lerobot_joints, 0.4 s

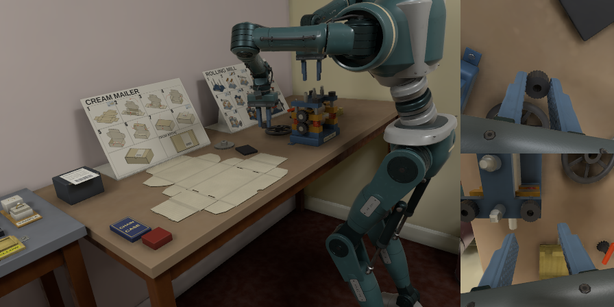R joints 116 26 -110 114 -72 75 158, 377 -71 230, 2 -2 -100, 97 23 1, 46. L joints 97 32 -118 97 -86 65 -12, 463 143 84, -1 -1 -100, 96 27 -1, 25. Torso joints 419. Base. Camera -399 1211 471, 67 -66 -34, -73 -68 -10
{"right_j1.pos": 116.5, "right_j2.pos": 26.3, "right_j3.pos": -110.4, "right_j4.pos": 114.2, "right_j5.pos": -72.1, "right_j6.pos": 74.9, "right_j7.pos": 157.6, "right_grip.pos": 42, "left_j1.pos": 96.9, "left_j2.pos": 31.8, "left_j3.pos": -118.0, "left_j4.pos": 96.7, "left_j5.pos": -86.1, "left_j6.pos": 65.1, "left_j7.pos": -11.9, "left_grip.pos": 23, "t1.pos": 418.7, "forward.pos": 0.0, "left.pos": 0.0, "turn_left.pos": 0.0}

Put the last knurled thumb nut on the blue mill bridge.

{"right_j1.pos": 114.8, "right_j2.pos": 33.8, "right_j3.pos": -114.8, "right_j4.pos": 109.8, "right_j5.pos": -79.4, "right_j6.pos": 77.1, "right_j7.pos": 137.8, "right_grip.pos": 42, "left_j1.pos": 105.5, "left_j2.pos": 32.2, "left_j3.pos": -115.8, "left_j4.pos": 103.2, "left_j5.pos": -80.0, "left_j6.pos": 70.5, "left_j7.pos": 22.5, "left_grip.pos": 1, "t1.pos": 417.5, "forward.pos": -0.1, "left.pos": 0.2, "turn_left.pos": 0.0}
